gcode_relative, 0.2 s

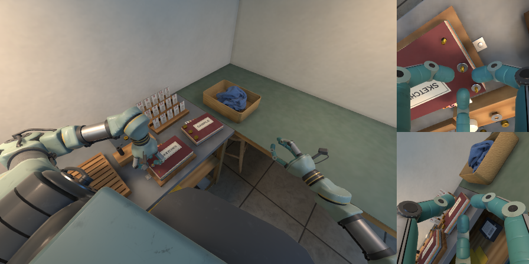R 587 -79 141, 64 77 -2, 6 -8 -99, 26, tips 0 -21 146, 18 10 146, -18 11 146. L 294 366 83, 0 0 -100, -96 29 0, 26, tips 0 21 132, 18 -10 133, -18 -10 133. Base. Head 28 48. Camera 94 37 647, 59 31 -75, 46 -89 0

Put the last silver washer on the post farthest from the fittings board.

T1 G91 G1 X0.0 Y0.0 Z0.0 A0.0 B0.0 C0.0 S26.4
T2 G91 G1 X9.9 Y14.7 Z13.2 A0.0 B0.0 C0.0 S26.8
